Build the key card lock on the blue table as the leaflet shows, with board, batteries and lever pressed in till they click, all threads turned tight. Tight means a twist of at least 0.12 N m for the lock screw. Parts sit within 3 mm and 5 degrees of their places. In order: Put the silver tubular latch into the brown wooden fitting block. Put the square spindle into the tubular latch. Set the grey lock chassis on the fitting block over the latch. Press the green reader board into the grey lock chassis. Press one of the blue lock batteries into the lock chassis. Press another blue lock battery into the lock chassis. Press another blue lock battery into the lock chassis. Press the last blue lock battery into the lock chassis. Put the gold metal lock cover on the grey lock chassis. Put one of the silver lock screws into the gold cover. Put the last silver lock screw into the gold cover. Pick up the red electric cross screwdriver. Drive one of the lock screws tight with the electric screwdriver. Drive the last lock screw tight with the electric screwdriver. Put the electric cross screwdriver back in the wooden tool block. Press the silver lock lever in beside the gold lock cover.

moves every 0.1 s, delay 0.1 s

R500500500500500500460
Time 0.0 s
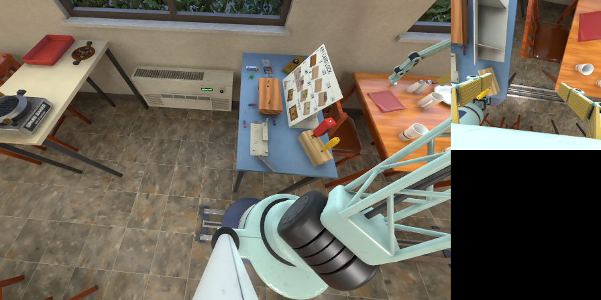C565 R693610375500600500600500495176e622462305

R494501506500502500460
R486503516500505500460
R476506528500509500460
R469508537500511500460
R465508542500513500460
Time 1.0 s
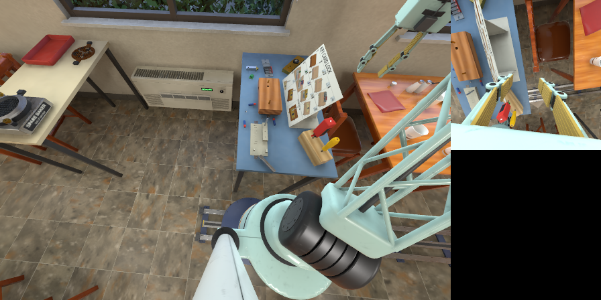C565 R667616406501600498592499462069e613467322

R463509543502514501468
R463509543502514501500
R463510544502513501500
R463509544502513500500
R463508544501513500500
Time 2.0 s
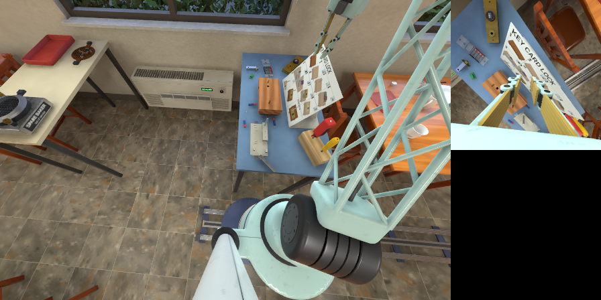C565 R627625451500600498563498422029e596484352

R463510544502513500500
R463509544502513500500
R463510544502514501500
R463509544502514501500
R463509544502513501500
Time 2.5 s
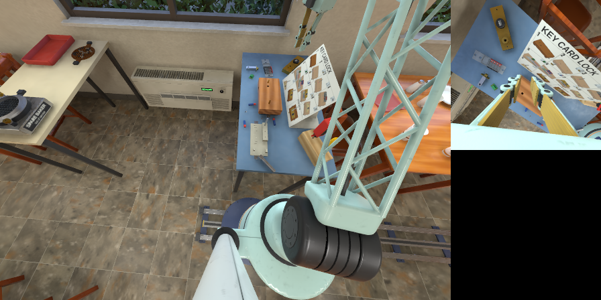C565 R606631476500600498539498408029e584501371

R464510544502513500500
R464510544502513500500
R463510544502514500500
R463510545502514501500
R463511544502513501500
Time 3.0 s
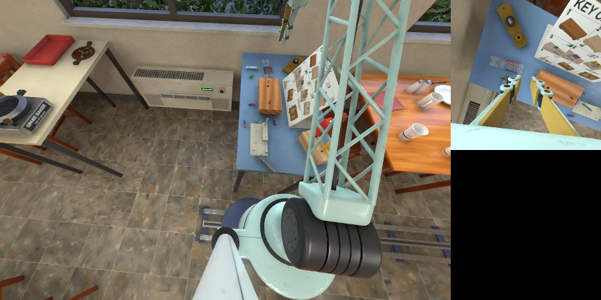C565 R588635497501600498517498401029e576517383

R467517542502512500500
R469526538502511500500
R476538530502509500500
R485549521502506501500
R493555512
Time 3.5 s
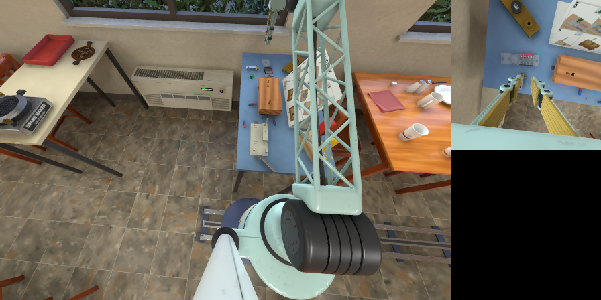C565 R572648515501600498497498400029e567549398

R499558506502501501500
R501557501
R502555501
R502545500
R502531500
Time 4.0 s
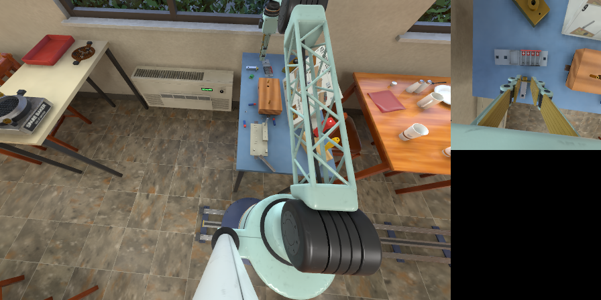C565 R570677517500600499495499400029e566566402

R501516500
R501509501
R500506501
hold
hold
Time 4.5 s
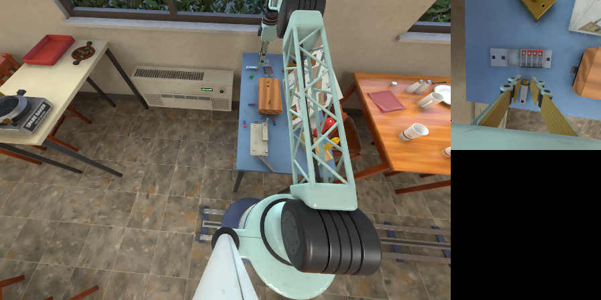C565 R571684517500600500495500400029e566569403

hold
hold
hold
R498510500
R495520500
R495524500
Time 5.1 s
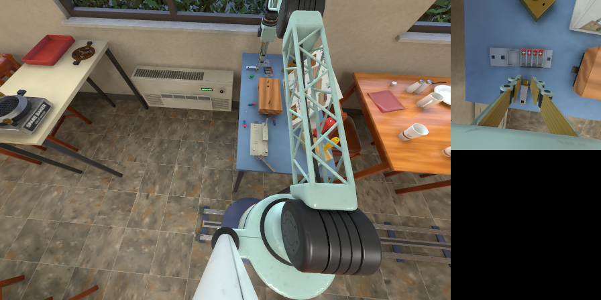C565 R570686517500600500495500400029e566570404

R497519500
R499514500
R500511501
R500506500
hold
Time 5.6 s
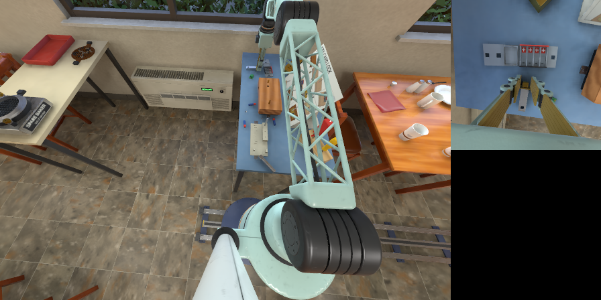C565 R569695517500600500495500400029e565576404

R500502500
hold
hold
hold
R500499500501500500480
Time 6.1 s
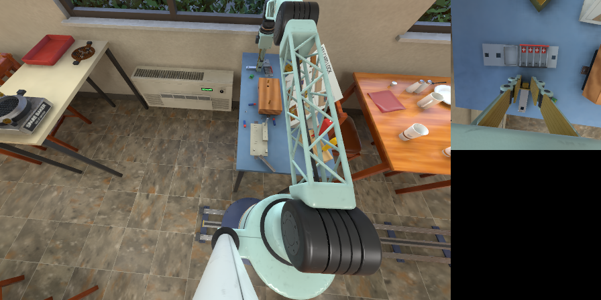C565 R569695517500600500495500400029e565576404

R500500500
R500499500500500500500
hold
hold
hold
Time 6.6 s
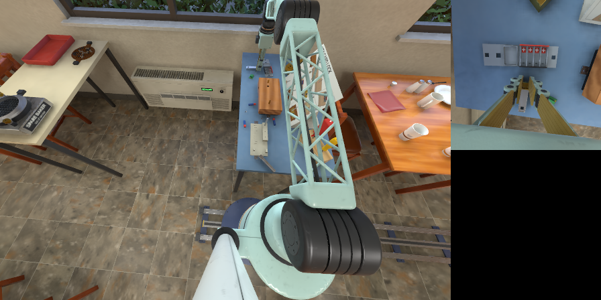C565 R569695517500600500495500400017e565575404

R500498500
R500489500500499500500
R500476500500496500500
R500461500500488500500
R499455498500478500500
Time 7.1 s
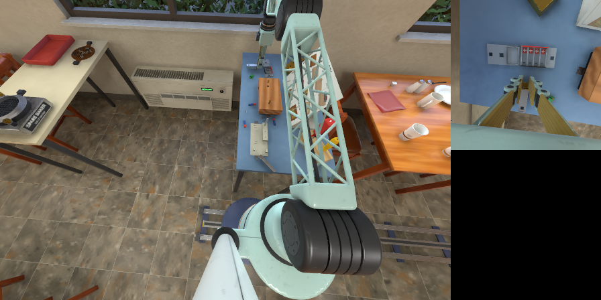C565 R569689517500600501500501400017e565572404

R495456492499468500500
R491462485499461500500
R486476477499457500500
R483487471499456500500
R481496468499456500500
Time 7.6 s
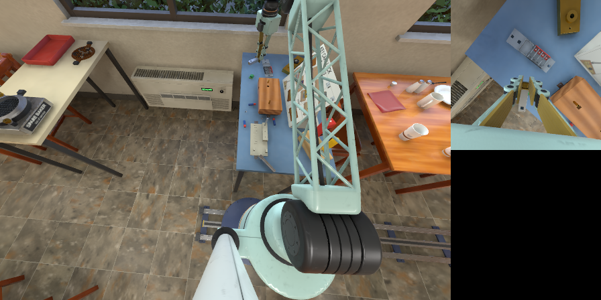C565 R565671510500600501561501421017e563550398

R481498467498456500500
R481499467498456500500
R481499467498456500500
R480499466498456500500
R480499467498456500500
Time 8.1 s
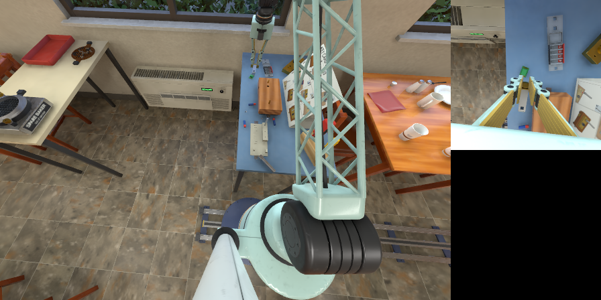C565 R555670493500600502599500490017e557528390

R481499467498456500500
R481499467498456500500
R481499467498456500500
R481500468498456500500
R480500467497456499500
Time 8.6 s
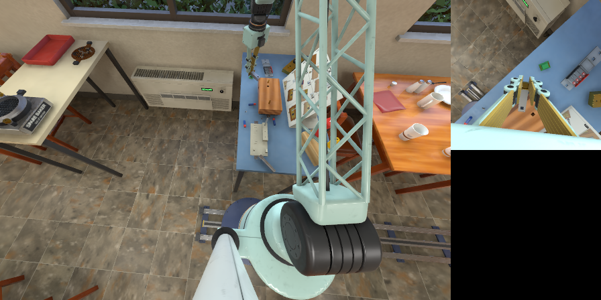C565 R545671475500600502576498565017e551514381

R480501467498456499500
R481508468498457500500
R484516471498461500500
R489529482498476500500
R496535493498491500500
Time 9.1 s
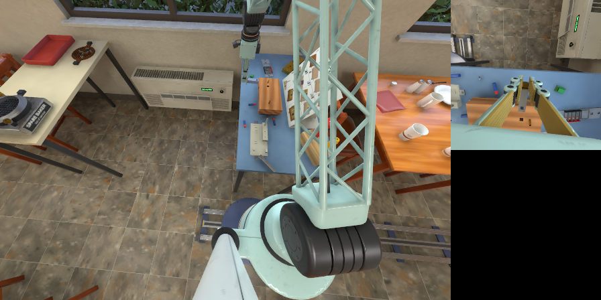C565 R535677459501600501509499600017e544507377

R500531499
R501521501
R500510500
R500506501
hold
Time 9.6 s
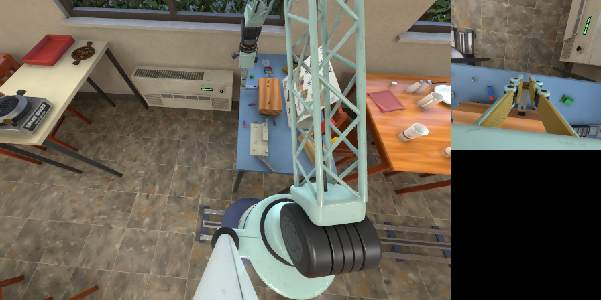C565 R535688458500600500508500600017e544514381

hold
hold
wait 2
R505499499
R509499498500499499500
R511499498
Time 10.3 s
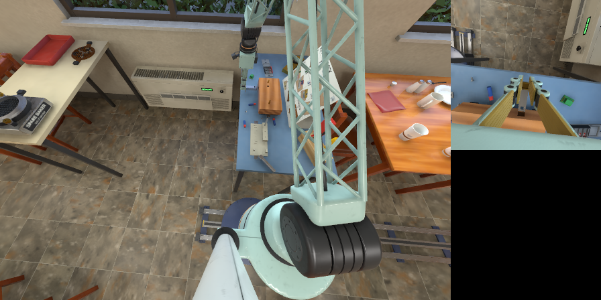C565 R536688458500600500508500600017e545514381

R510499499
R509499499
R509499499
R509500499
R509500499
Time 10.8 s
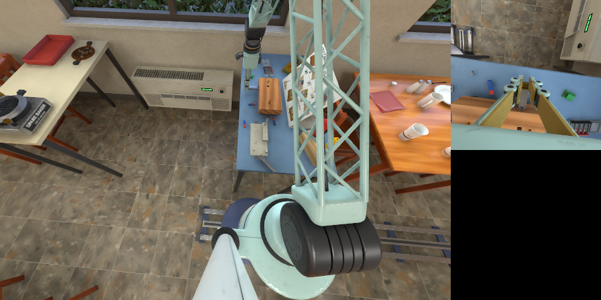C565 R541688458501600500507500600017e547513381

R510500500
R511499500
R513499499
R514499499
R514500499
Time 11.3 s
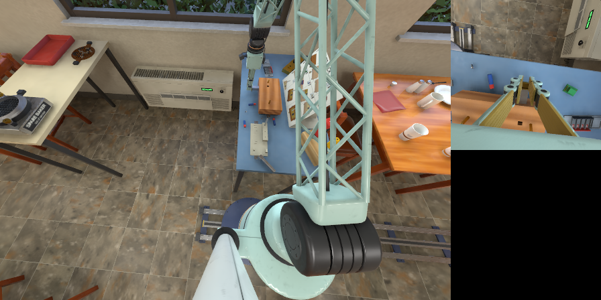C565 R547688457501600500507500600017e551513381

R514500499
R515500498
R514499499
R512499499
R509500499
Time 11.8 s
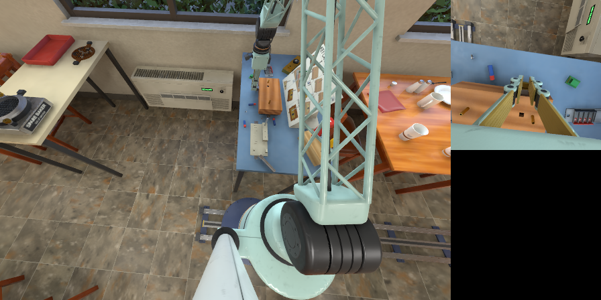C565 R555688457500600500507500600017e556512381

R506500499
R504500500
hold
R501500500500500499500
hold
